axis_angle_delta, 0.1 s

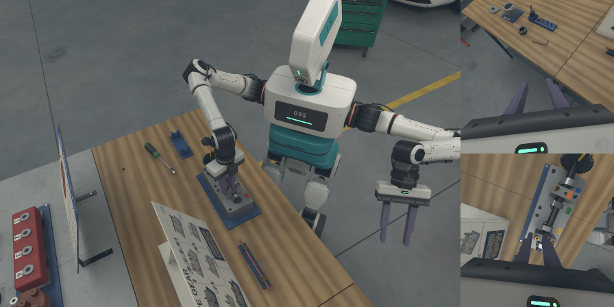R 485 -149 130, 1 0 -100, -92 39 0, 25. L 485 399 192, 54 19 -82, 21 -97 -10, 50. Base. Camera 1046 186 1025, -59 -33 -73, -44 90 -5

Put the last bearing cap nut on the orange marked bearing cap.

right position: -0.1 0.0 0.4; rotation: -0.22 0.11 0.97 0.2; gripper: 2.5
base: 0.0 0.0 0.0
